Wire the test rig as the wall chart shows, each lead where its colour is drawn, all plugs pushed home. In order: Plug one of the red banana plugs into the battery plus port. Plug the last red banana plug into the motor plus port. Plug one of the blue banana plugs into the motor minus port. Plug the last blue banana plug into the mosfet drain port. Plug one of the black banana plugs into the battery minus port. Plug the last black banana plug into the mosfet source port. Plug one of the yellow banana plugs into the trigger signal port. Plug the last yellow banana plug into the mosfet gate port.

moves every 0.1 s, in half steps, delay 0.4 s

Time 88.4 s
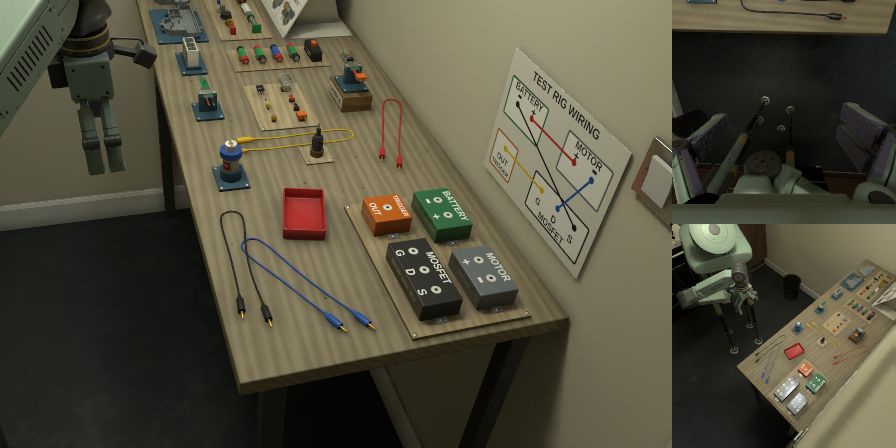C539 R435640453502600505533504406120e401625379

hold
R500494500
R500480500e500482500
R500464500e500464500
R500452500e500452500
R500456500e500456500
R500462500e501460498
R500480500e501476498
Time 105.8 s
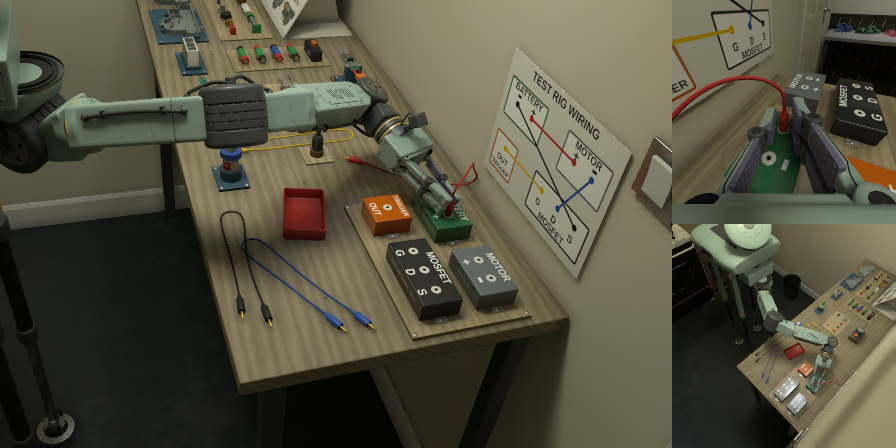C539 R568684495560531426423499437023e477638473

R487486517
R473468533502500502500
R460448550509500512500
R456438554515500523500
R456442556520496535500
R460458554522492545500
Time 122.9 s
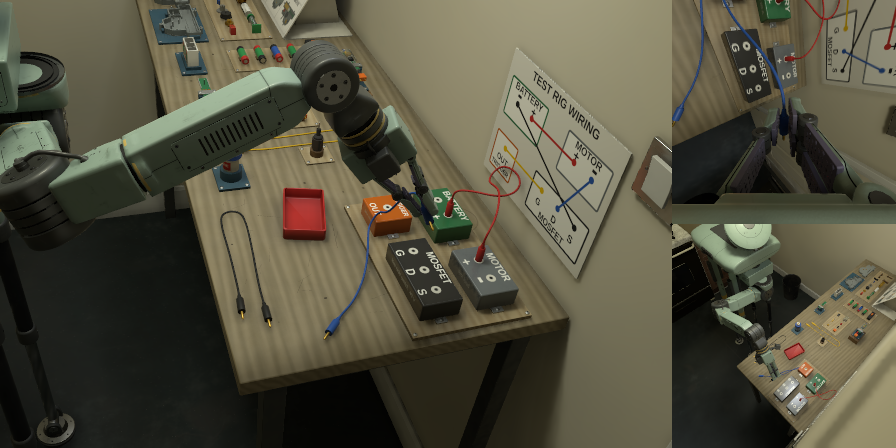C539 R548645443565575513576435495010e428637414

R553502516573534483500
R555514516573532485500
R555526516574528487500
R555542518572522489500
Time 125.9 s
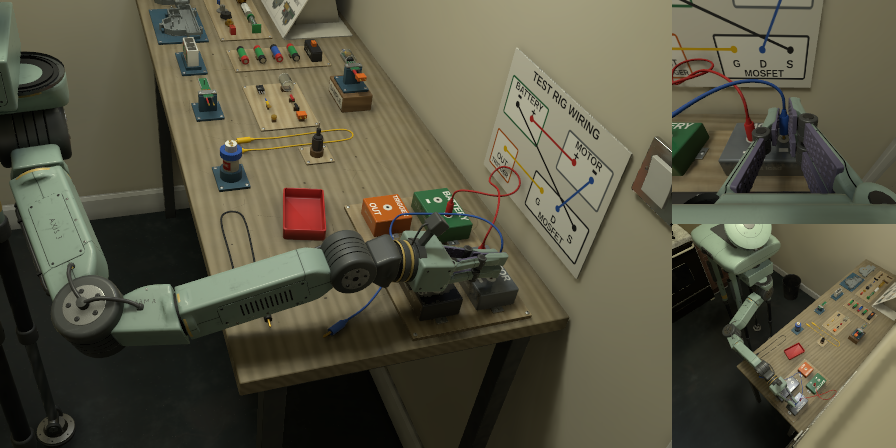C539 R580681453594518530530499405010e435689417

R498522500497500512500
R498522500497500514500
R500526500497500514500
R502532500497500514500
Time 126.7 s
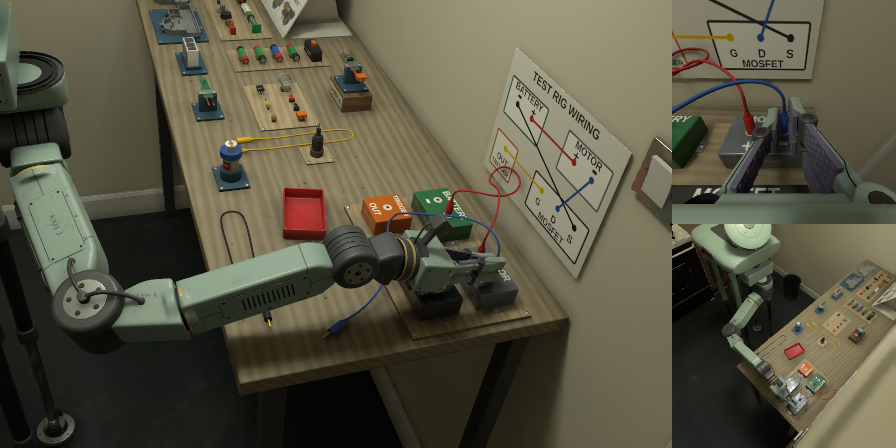C539 R580684452592526529530499405011e437686417

R500512500500500502500
R498504500
R498498500502500500500
hold
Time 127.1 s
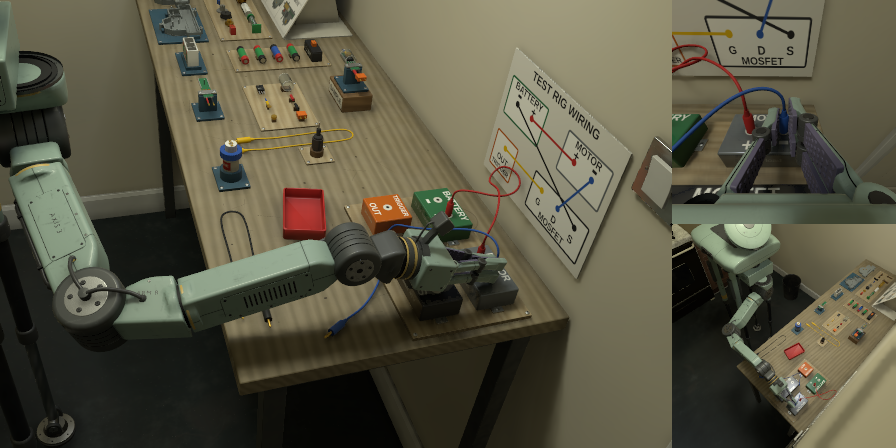C539 R580684452592527529530499405010e437685417

hold
R498498500500500500511
hold
R500500500
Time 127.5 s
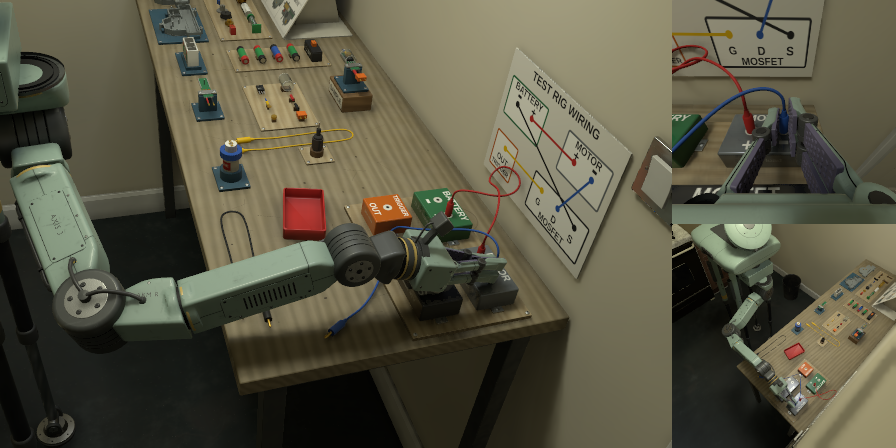C539 R580684452592527529530500405010e436686417

hold
hold
hold
hold
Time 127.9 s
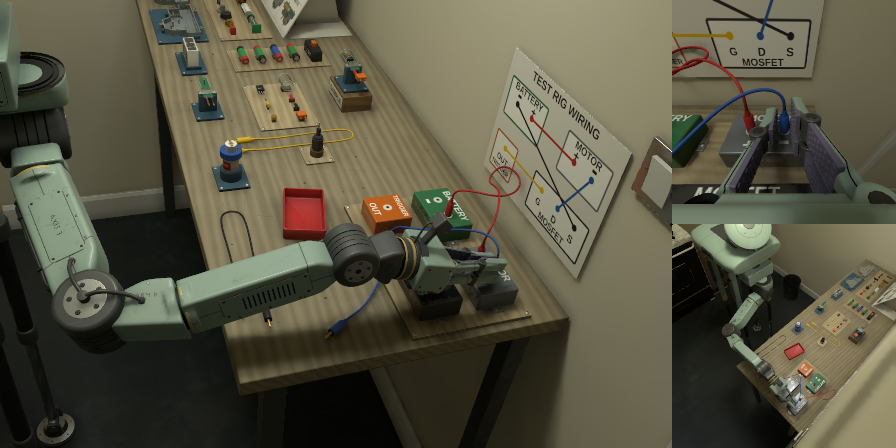C539 R579684452592527529530499405022e436686417

hold
R480486493
R457468486498500502500
R437448479493500512500
R431438477483498525500
R433446477471494533500
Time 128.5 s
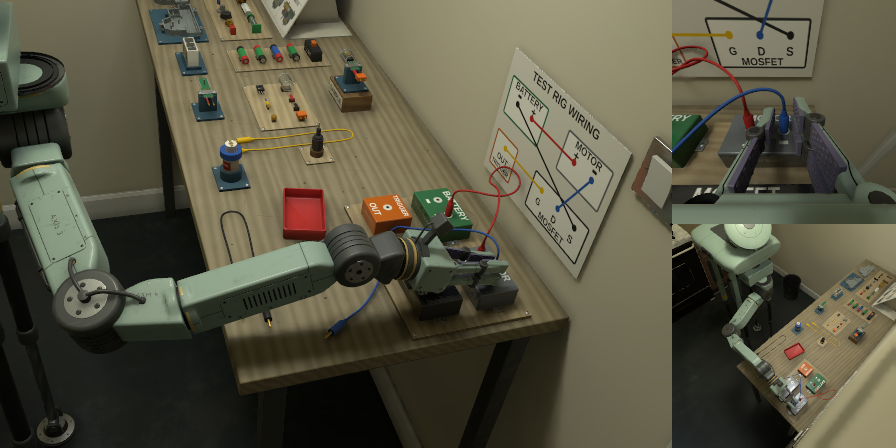C539 R578683452592527529530500405022e435686416

R437460479464492540500
R437474479460488544500
R437484481460486546500
R437494479462482546500
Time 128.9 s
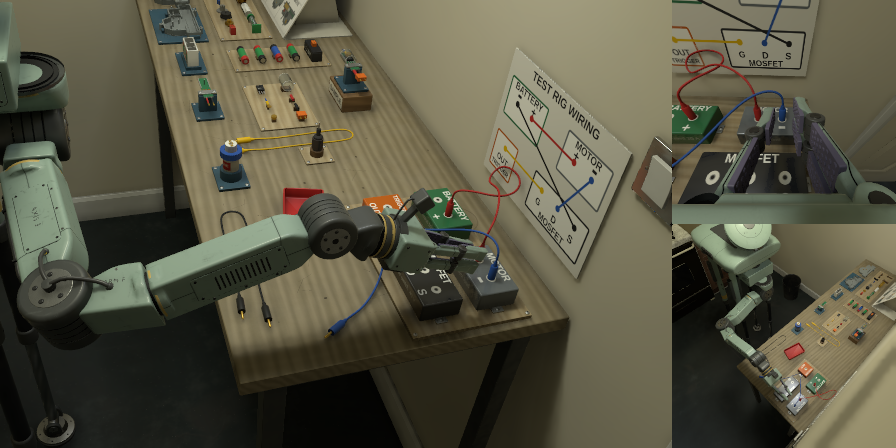C539 R565672448587543526532493405022e428672410

R439500479464480548500
R437510477466480547500
R435514477466480549500
R433524477470480551500
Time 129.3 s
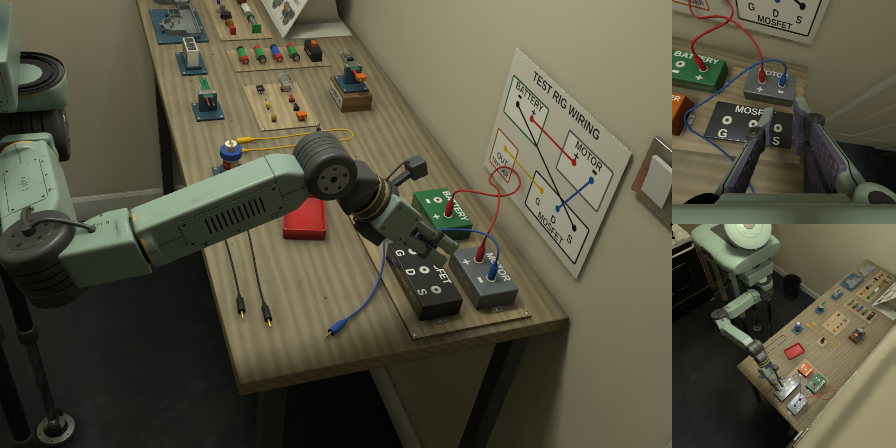C539 R552668443566573517544480413022e428651411

R433530479474480551500
R437540479478482549500
R439548479478486551500
R451558482482490545500
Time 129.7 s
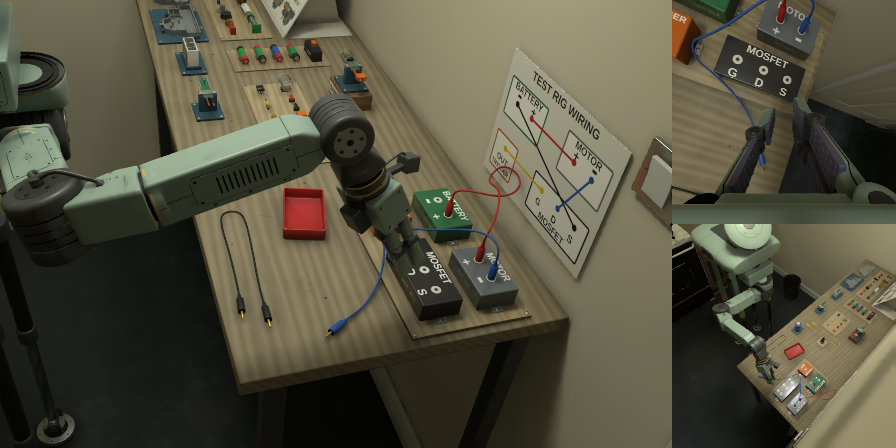C539 R538671438536593505563480425022e432639415

R463562488488494537500
R478556493491498524500
R490538496495500514500
R496520500
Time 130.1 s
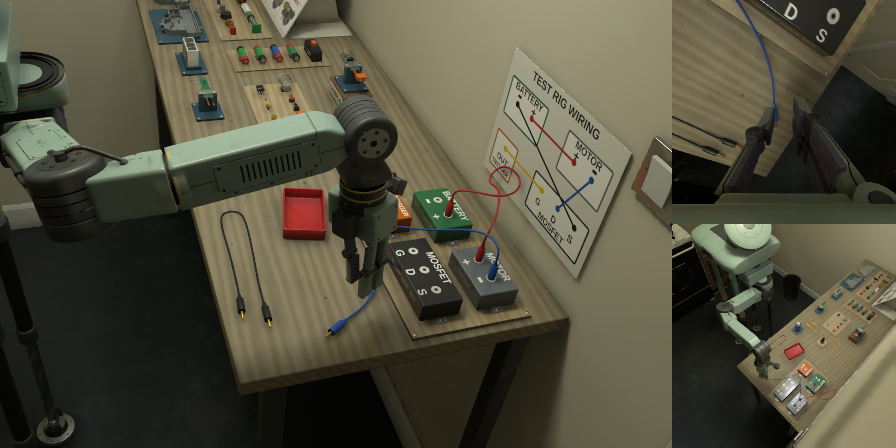C539 R526681434503600493575493434022e437636419

R500506500
hold
hold
R502508500
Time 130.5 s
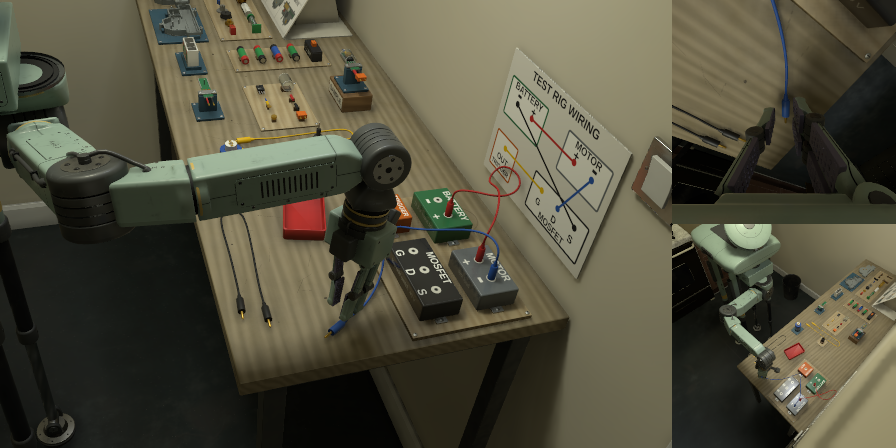C539 R523689433491599489576500435022e441638421

R504516500
R504522500
R502522500
R500522500
R500522500
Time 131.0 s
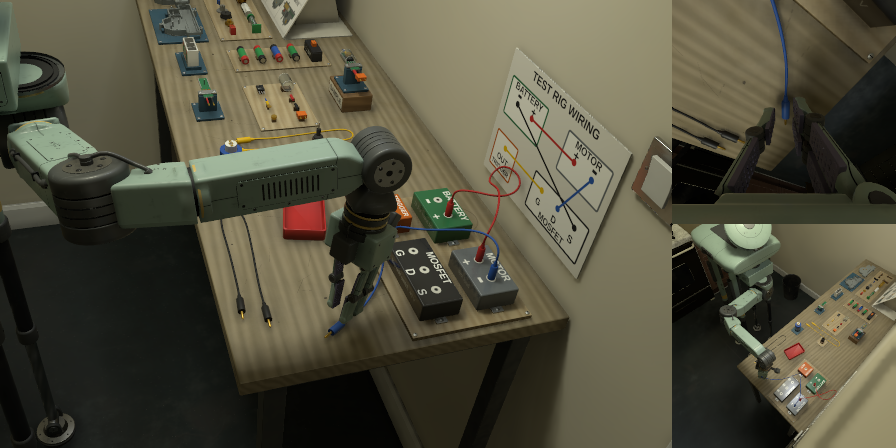C539 R523691433491599489576500435022e441639421

R500518500
R500514500
hold
hold
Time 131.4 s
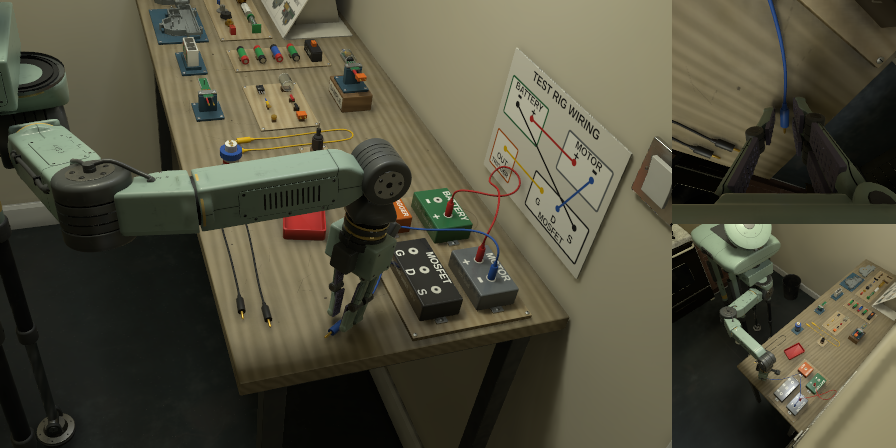C539 R523696433491599489576500435022e441641420

R500502500500500502479
hold
hold
hold
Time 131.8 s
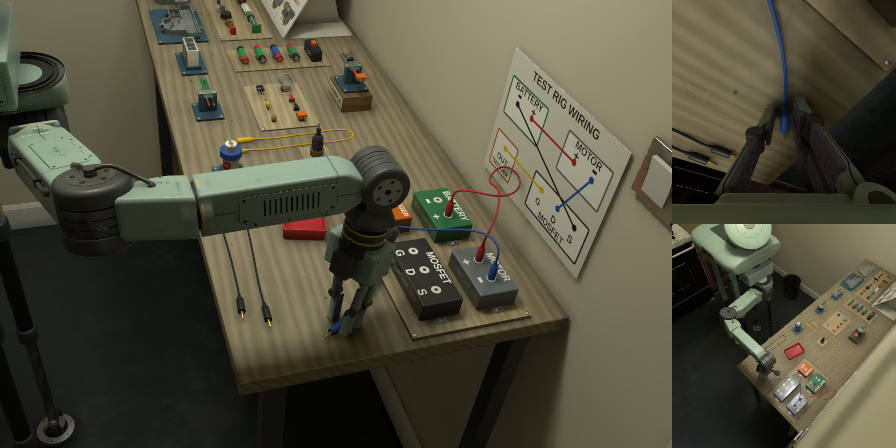C539 R523697433491599489576500435022e441642420

R500500500
hold
hold
hold
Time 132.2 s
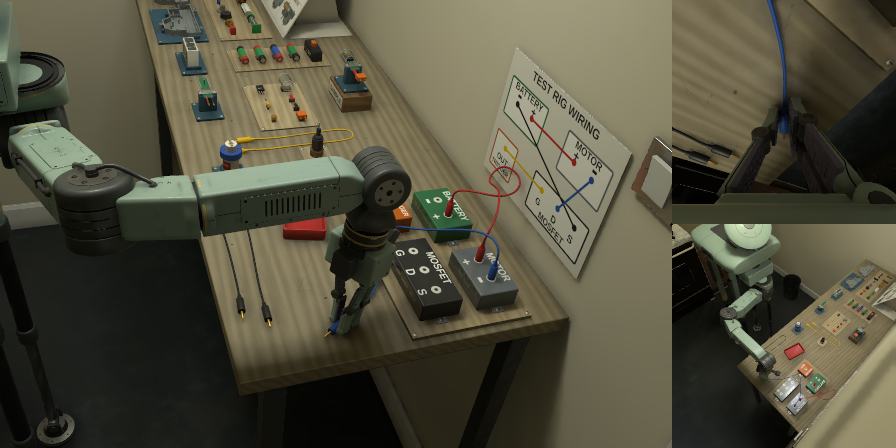C539 R523698433490599489576501435011e441642420

hold
hold
R502480500502498494500
R504456502503498486500
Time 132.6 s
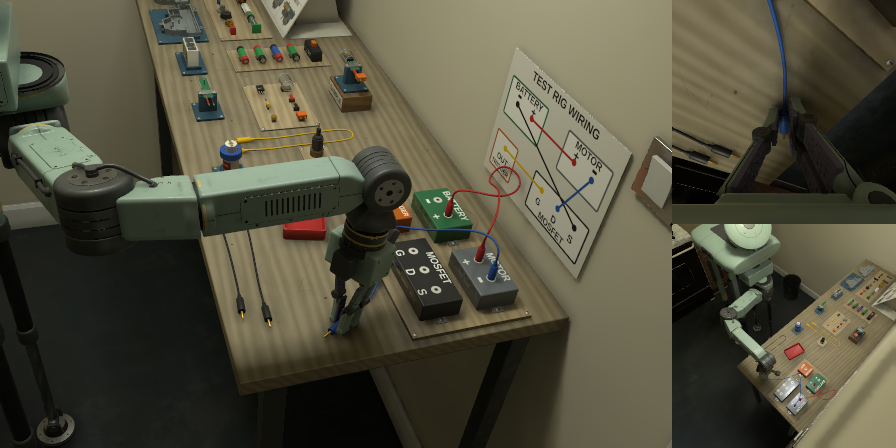C539 R523698433490599489576501435010e441642420

R510436506509502472500
R516430511514506459500
R521434515518510453500
R525444519522512449500
R529454521524514449500
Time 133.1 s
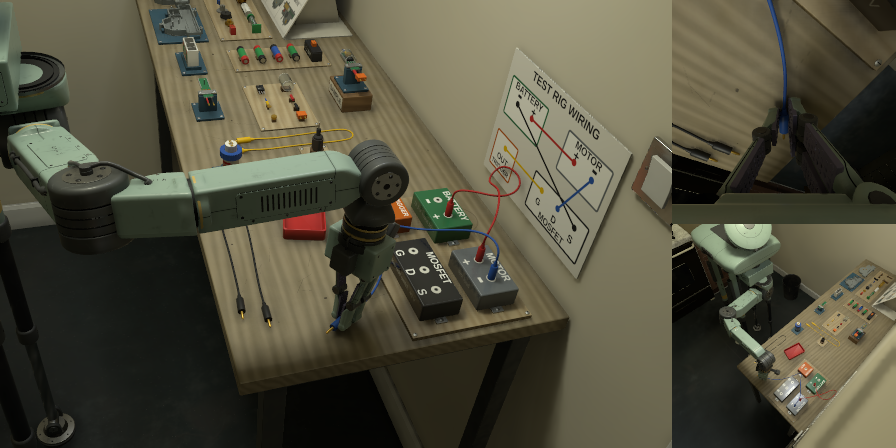C539 R524692434497600491576496436010e437640418

R529460521526514449500
R531466523530514449500
R533470525532516449500
R535478527534516451500
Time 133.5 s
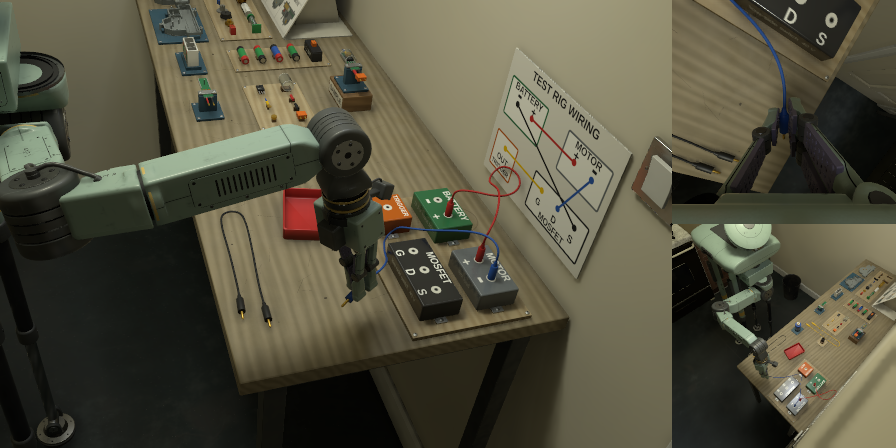C539 R529679437531595502567480429010e423641411

R537482528538514450500
R537486528540512452500
R537490528542512452500
R539500530542508454500
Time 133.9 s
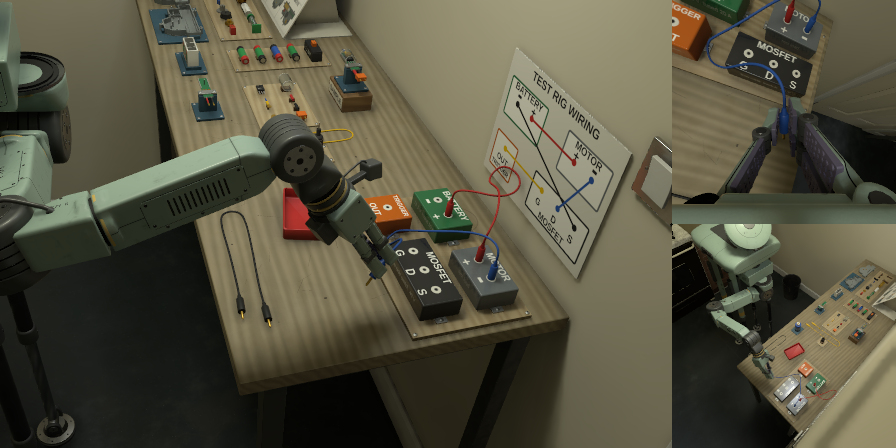C539 R536672442564576514550474417010e413653406

R541510532542506456500
R541526532536504462500
R535538531527502471500
R523540521515500481500
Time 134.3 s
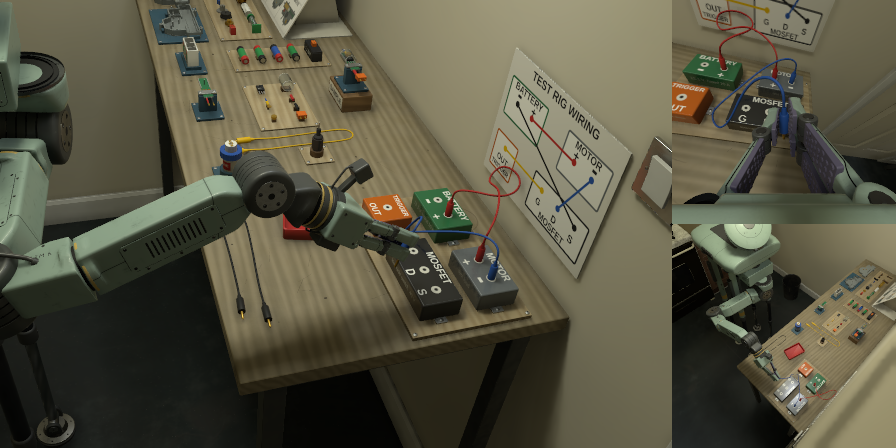C539 R543669448586544525534485407010e410675405

R510534508
R504520502
hold
hold
